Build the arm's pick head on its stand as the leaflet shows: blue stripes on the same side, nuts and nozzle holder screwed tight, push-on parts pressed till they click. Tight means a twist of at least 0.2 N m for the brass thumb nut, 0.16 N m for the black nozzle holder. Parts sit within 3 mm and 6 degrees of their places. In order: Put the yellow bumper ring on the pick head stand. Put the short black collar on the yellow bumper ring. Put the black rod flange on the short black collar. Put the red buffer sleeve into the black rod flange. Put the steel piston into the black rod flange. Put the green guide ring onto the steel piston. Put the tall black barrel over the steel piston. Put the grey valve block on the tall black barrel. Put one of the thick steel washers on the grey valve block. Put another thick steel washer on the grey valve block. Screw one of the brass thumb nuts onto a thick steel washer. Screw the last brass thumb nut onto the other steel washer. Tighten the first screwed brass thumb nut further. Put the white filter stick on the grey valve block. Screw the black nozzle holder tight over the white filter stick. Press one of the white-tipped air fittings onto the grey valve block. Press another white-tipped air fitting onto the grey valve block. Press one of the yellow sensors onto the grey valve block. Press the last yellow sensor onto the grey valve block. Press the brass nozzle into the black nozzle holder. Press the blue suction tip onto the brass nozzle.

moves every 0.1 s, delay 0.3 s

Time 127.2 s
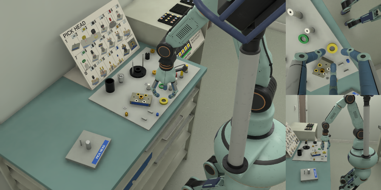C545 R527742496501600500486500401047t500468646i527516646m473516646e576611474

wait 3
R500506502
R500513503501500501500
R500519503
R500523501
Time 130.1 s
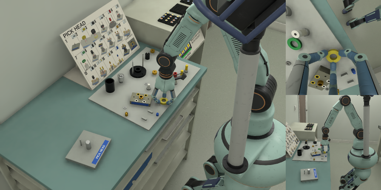C545 R527754497500600501486501401033t500475646i521512646m479512646e568616479

R476483478
R468489472
R463494468
R461495467499499500500
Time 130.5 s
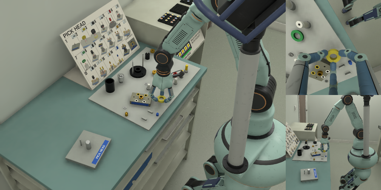C545 R521747492500600501487501401033t500475646i521512646m479511646e571614474

R461495467
R462495468m513494495
R462495467
R462495467500499500500
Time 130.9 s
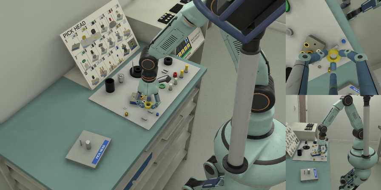C545 R504744478500600501488501401033t500475646i521512646m479511646e563617469

R462495468
R462494467499499501500
R463494467499499501500
R462495467
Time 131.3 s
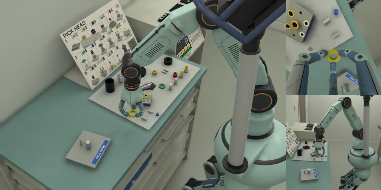C545 R488742463501600501489502401033t500475646i521512646m479512646e554622464

R462495468
R462495468499499501500
R462495467
R462495467500499501500
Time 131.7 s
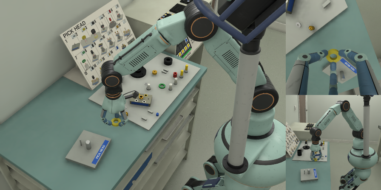C545 R473740450500600501489501401033t500475646i521512646m479512646e547627459

R466495470t500510496i488492495m513495495
R472496476
R480500483
R488505490500499500500
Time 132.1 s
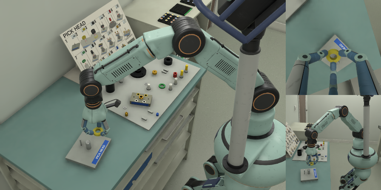C545 R455737434500600501491501400033t500475646i521512646m479512646e534640449

R495507496
R499505500
R500503500i486493494m511493495
R500502500
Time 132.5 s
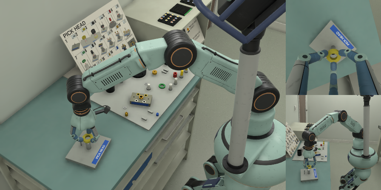C545 R450739429500600501491501400033t500475646i522512646m480512646e530646446

hold
hold
hold
hold
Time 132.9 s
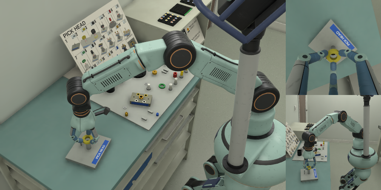C545 R450739429500600501492501400033t500475646i521512646m479512646e530646446

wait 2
R499502501
R499505501
R499505501501500500500
R499504500
R499503500
R500503500
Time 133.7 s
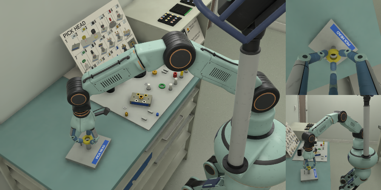C545 R449741429500600501492501400033t500475646i521512646m479512646e529647446

R500503500
R500503500
R500507500
R500512500
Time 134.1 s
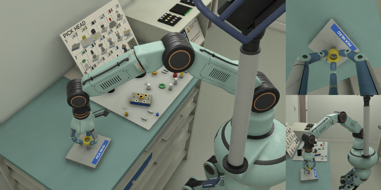C545 R449742429500600502492502400033t500475646i521512646m479512646e529648446

R500516500
R500517500
R500514500
R500510500
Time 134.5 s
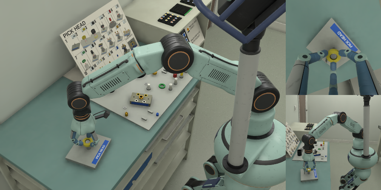C545 R449746429500600502492502400033t500475646i521512646m479512646e528650445

R500507500
R500504500
hold
hold
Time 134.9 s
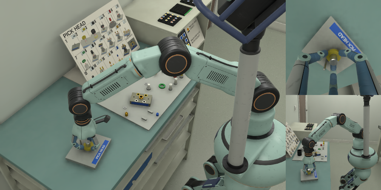C545 R449752429500600502492502400033t500475646i521512646m479512646e527652445

hold
Rt500505498i493496497m506497498
Rt500501500i499500500m501500500
Rt500498500i502501500m498501500
Rt500497500i502501500m498501500
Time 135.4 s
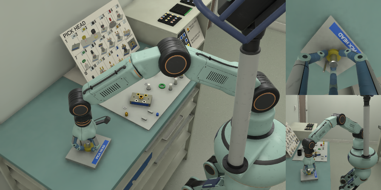C545 R449752429500600502492502400033t500475646i522512646m479512646e526652445

hold
hold
Ri501501500m498501500
hold
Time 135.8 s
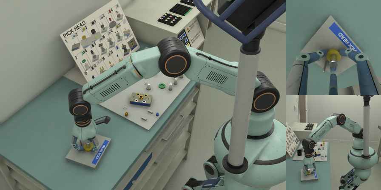C545 R449752429500600502492502400038t500473646i524513647m477513646e526652445

hold
Rt500499500
hold
R500496500t500494500i505503500m495503500
R500489500
R503480504
R507473511
R514474523
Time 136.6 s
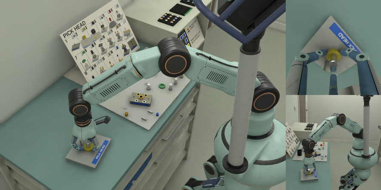C545 R449752429500600502492502400044t500470646i526515647m474515647e527652445

R522486535
R527496542
R529500545
R529501545
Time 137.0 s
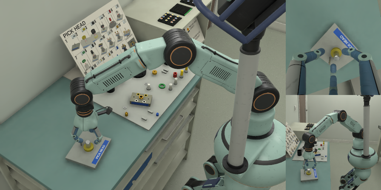C545 R452742435500600502492502400052t500466646i529517647m470517647e531644449

R528502544
R528502545
R528502545
R528502544
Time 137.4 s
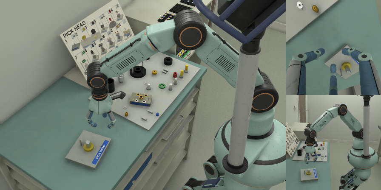C545 R466741456499600501492501400053t500466646i530517647m470517647e542632461

R528502545
R528501545
R528501545
R528502545
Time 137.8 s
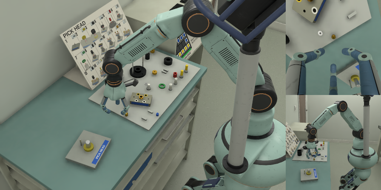C545 R478742476500600501492501400053t500466646i530517647m470517647e549627470

R528502544500500499500
R528502545
R528502545
R528502545
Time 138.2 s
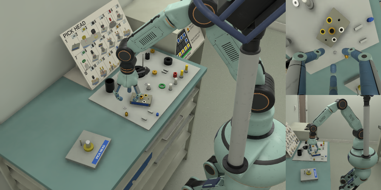C545 R490743496500600501492501400053t500466646i530517647m470517647e555624477

R528502544
R528502544
R528501544
R527501544
